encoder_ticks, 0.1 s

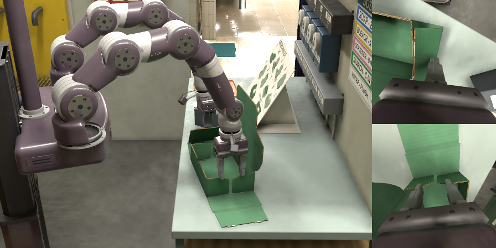R joints -8 51 22 80 -1 25 -79, 499 -125 82, 3 0 -100, -100 4 -3, 56. L joints 0 49 29 72 16 30 -18, 511 162 86, 2 -14 -99, 6 99 -14, 0. Torso joints 855. Base. Camera 47 -1373 909, 22 87 -44, 97 -26 -3
1953,2631,2302,2955,2039,2335,1152,56,2053,2606,2374,2870,2233,2389,1843,0,855,0,0,2048

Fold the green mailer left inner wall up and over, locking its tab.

1956,2655,2302,2941,2048,2336,1139,58,2015,2619,2348,2865,2135,2408,1967,14,854,0,0,2048
